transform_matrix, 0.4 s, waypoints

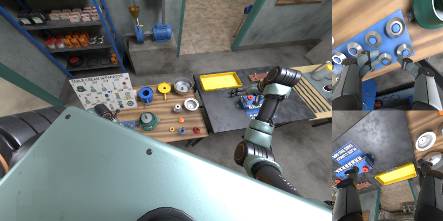R 608 -261 335, 27 3 -96, -9 100 0, 126, tips 0 -75 146, 12 74 147, -12 74 147. L 224 428 122, 0 2 -100, 1 -100 -2, 38, tips 0 29 145, 12 -26 146, -12 -26 146. Base. Camera 111 25 872, 42 17 -89, 37 -93 0
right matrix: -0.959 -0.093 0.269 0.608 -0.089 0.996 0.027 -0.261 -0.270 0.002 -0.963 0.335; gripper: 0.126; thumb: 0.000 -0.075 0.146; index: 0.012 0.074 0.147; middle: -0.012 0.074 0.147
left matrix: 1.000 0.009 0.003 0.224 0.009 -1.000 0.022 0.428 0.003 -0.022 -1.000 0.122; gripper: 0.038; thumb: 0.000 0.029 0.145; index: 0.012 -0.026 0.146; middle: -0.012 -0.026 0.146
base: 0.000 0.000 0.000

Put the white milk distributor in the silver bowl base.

right matrix: -0.959 -0.093 0.269 0.608 -0.089 0.996 0.028 -0.261 -0.270 0.003 -0.963 0.335
left matrix: 1.000 0.008 0.004 0.228 0.008 -1.000 0.025 0.580 0.004 -0.025 -1.000 0.116; thumb: 0.000 0.029 0.146; index: 0.012 -0.027 0.147; middle: -0.012 -0.027 0.147
